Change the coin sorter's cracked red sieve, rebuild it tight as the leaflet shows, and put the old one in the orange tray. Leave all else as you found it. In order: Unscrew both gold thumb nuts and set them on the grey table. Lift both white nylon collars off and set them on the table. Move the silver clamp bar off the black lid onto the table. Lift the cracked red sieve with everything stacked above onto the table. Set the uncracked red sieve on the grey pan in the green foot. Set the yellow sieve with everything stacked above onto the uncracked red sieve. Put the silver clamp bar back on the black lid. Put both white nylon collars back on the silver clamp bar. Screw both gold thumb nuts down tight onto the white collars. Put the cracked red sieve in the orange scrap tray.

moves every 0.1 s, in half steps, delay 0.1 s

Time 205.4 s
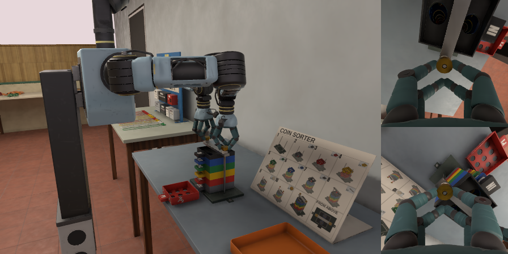C515 R536590516500600500407500537020t518483629i519519631m481504625r481495625e527512443 L515590552500600500421500438021t520518629i519481631m481495625r481505625e455518597

hold
Rt501534480i500450458 Lt498466480i501550458r500467471
hold
R498498499501512498500 L499498502500514500500
R501498498501528498500 L501498503500530500500
R502498496501544498500 L503498503500546500500i501549458
R504498495500552500500 L505498504500552500500t497466480i501550458
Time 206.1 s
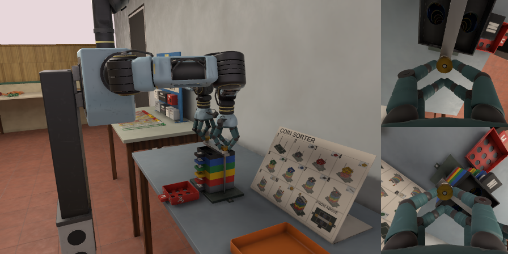C515 R536590516500600500410500543020t518482630i519519631m481504625r481495625e527512443 L515590552500600501418501443021t521518629i519481631m481495625r481505625e455518597

R502498495500546500500 L503498503500548500500i502550458
R502498496500534500500 L498498510500532500500t498466479i500548460
L494498513500518500500
Rt501532481i499450457
hold
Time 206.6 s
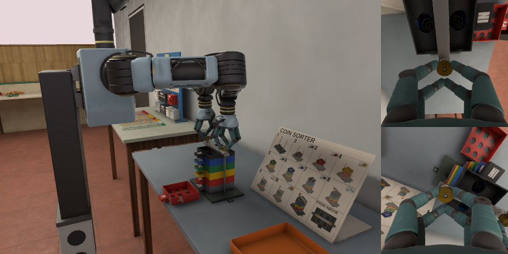C515 R536590514499600500424499565018t519485629i519519631m481504625r481495625e527512442 L517590551501600500406501467018t519517629i519483630m481495625r481505625e456518596

hold
Rt499524488i499457471m500473480r500527480 Lt500473486i500540474m500527480r500473480
Rt499509497i500483494m500490495r500510495 Lt500490497i500516494m500510495r500490495
Rt500499500i500501500m500501500r500499500 Lt500501500i500499500m500499500r500501500
Rt500497500i500503500m500503500r500497500 Lt499503500i500497500m500497500r500503500
Rt500496500i500504500m500504500r500496500 Lt499505500i500496500m500496500r500504500
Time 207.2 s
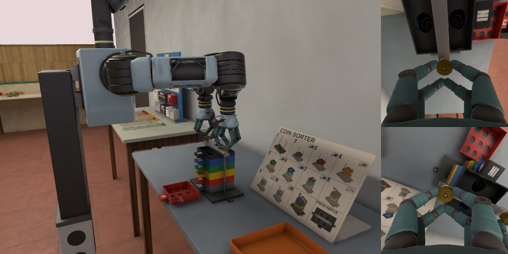C515 R537590514499600500425499566021t520483630i519521631m481506626r481494626e527512443 L517590551501600500405501468021t520518630i519481631m481494626r481506626e456518596

R499498506t499490501i500508500m500515503r500486503 Lt499509500i500492499m500486503r500514503
R499488502t499489501i500508500m500517504r500484504 L497490501t499510500i500492499m500483504r500517504
R498476499t499489501i500504500m500516504r500484504 L497476497t499506501i500494500m500484504r500516504
R497468497t499497500m500510502 L495466496t500501501i500498501m500489503r500511503
R497464497t500501500m500506501r500494501 L495462496
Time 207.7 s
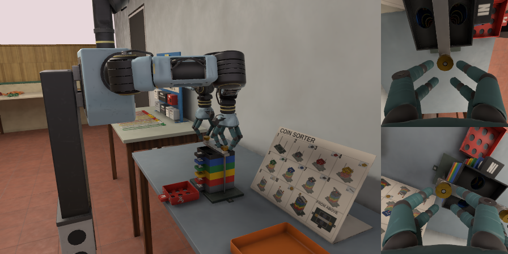C515 R537589516500600500425500566043t519470631i519529631m481521630r481479630e527512442 L516589553500600500405500468042t519530630i519472631m481478629r481521629e455517597

R496462498t500503500 L496462498
R498462499r500498501 L498462499r500502500
R498468499e499482502 L500468500m500499500
R498476499t500501500 L498476499r500501500
Rr500499500
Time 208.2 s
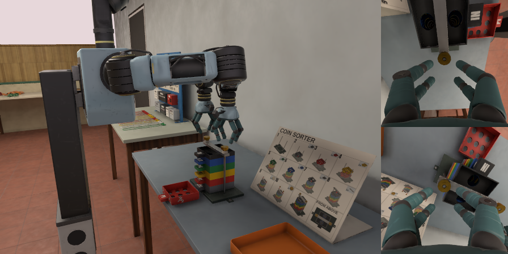C515 R537582515500600500425500566041t519471631i519529631m481527631r481473631e527508441 L516582553501600500405501468041t519528631i519472632m481473631r481528631e455514597

hold
hold
hold
R475500478i500498499r500501499 L477494518
R448502455t500507498i500489497m500490498r500511497 L453488536
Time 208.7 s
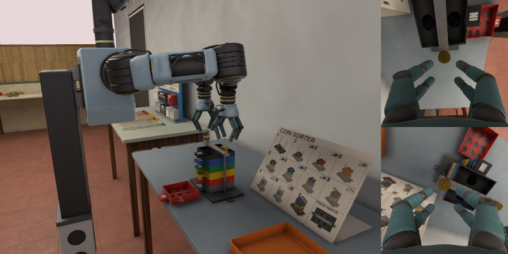C515 R537580515500600500425500566041t519472631i519529631m481527631r481472631e527507441 L516580553500600500405500468040t519528631i519472632m481472631r481528631e454513597

R420502430500494500500t500501500i500498500m500499500r500501500 L427482562
R400502414500482500500t500509498i500485497m500486497r500515497 L409478573e403486558
R391502406500454500500t500498501i500503501m500503501r500497501 L398476582e388484556
R387504404499426502500m500504501e488492423 L397476586e380486550
R387508404497404501500 L396478587499500502500
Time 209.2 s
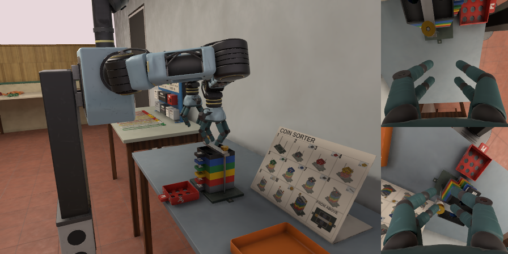C515 R521581501501600501417500555027t519477630i519520630m481520630r481480630e526505428 L501577566501600500405501468040t519528631i519472632m481472631r481528631e439511607

R388510407497394501500 L399478586
R387528420497392501500 L406480579
R388550436497390501500 L418482567
R399578466497390501500e511530535 L446486544
R414600497497390501500
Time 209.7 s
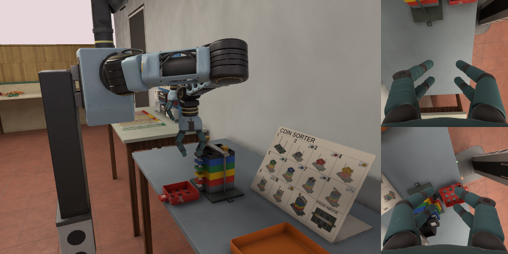C515 R498586485501600501401501486036t519474631i519526631m481526631r481475631e524506417 L483572582502600500405501469040t519528631i519472632m481472631r481528631e414511613

R434614526499392502500 L490498509
R450622544499392502500
R457624553499392502500
R461622555502396501500e491564619
R462608551502422501500e486556601
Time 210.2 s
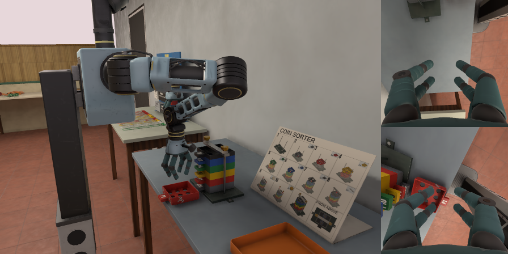C515 R487610491500600499438499421036t519474631i519526631m481526631r481475631e527517436 L481572584500600500405500469040t519528631i519472632m481472631r481528631e409511613

R471590542503452499500
R481560529503478499500
R489536515
R495516507
hold
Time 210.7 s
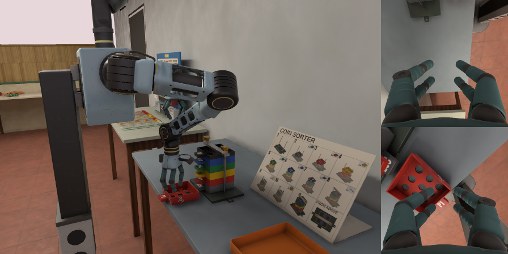C515 R482625498500600499464499407036t519474631i519526631m481526631r481475631e524527451 L480572584501600500405500469040t519528631i519472632m481472631r481528631e409511613

hold
hold
R501522498
R501542498
R501556498502500501500e488544497
R500552500e488550488
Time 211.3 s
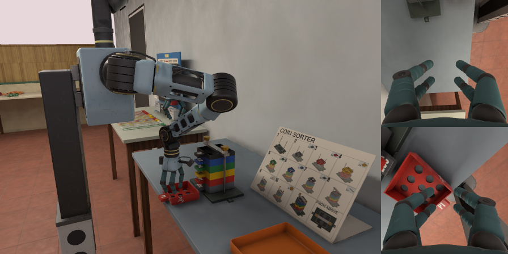C515 R482628499500600500463500407036t519474631i519526631m481526631r481475631e523529452 L480572584501600500405500469040t519528631i519472632m481472631r481528631e409511613

R499542497e489544486
R499534497
R499524497
R499518497
hold
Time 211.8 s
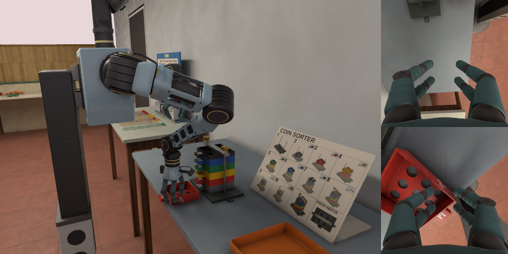C515 R482637499500600500463500407036t519474631i519526631m481526631r481475631e521537450 L480572584501600500405501469040t519528631i519472632m481472631r481528631e409511613

hold
hold
R499500497
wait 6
Rt500505500i500496500m500496500r500504500
hold
Ri500496500m500496500
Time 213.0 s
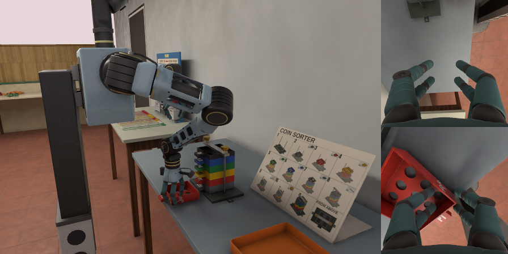C515 R482638499500600500463500407032t519476631i519524631m481524631r481476631e521538450 L480572584501600500405500469040t519528631i519472632m481472631r481528631e409511613

Rt500505500i500496500m500496500r500504500
Ri500496500m500496500r500504500
Rt500504500i500496500m500496500r500504500
Rt500504500i500496500m500496500r500504500
Rt500504500i500496500m500496500r500504500
Rt500504500i500496500m500496500r500504500
Rt500504500i500496500m500496500r500504500
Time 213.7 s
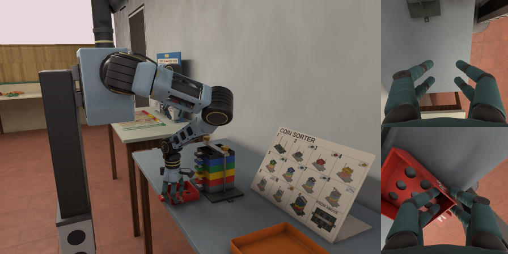C515 R482638499500600500463500407014t519486631i519516631m481516631r481484631e521538450 L480572584501600500405500469040t519528631i519472632m481472631r481528631e409511613

Rt500504500i500496500m500496500r500504500
Rt500504500i500496500m500496500r500504500
Rt500505500i500498500m500499500r500504500
Rt500499500i500501500m500501500r500504500
Rt500504498i500492497m500493498r500506498
Rt500514492i500476488m500477488r500521489
Rt500523487i500464478m500465478r500532479
Rt500518490i500472484m500473484r500526484
R499492497r500526484
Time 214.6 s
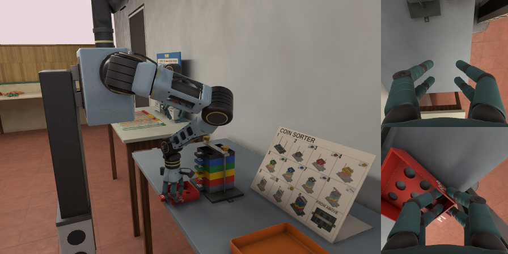C515 R482638499500600500463500407002t518492630i519510630m481509630r481491630e521538450 L480572584501600500405500469040t519528631i519472632m481472631r481528631e409511613

R497478497t501518491i500473484
R495452491t501518490i500473483m500473483r500527482
R491420485t501519490i500472483r500528482
R499406462i500471482m500472483
R514410429t501521487i500468478m500469479r500532478e528430427
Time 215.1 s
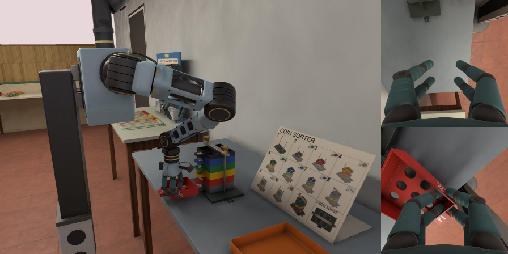C515 R481630498500600500463500407002t518492630i519510630m481509630r481491630e522535449 L480572584501600500405500469040t519528631i519472632m481472631r481528631e409511613

R533434396t501524486i500465475m500466476r500534475e520442384
R544458375e501468343
R552476368t501523486r500534474e475492308
R556488363e446502295
R560494365e419500296
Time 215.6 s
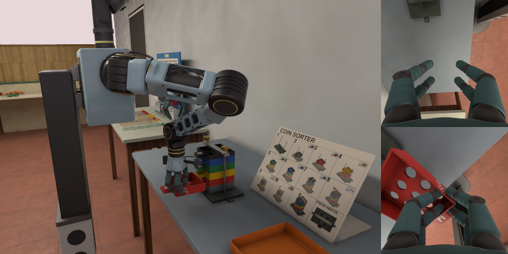C515 R489619477500600501463501407001t518492629i519509630m481509630r481491630e525525425 L480572584501600500405500469040t519528631i519472632m481472631r481528631e409511613

R565498367e399494313
R574498371e391480341
R583500375
R593500384
R600502391
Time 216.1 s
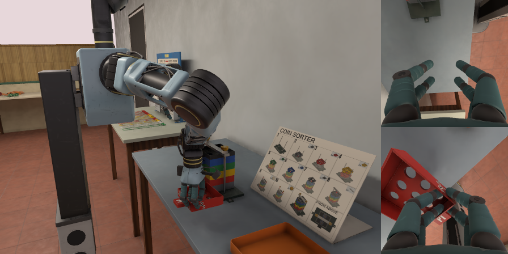C515 R503618451499600501463500407001t518492629i519509630m481509630r481491630e506523388 L480572584501600500405501469040t519528631i519472632m481472631r481528631e409511613

R608502399
R611502402
R613502408
R613502408
R615502408
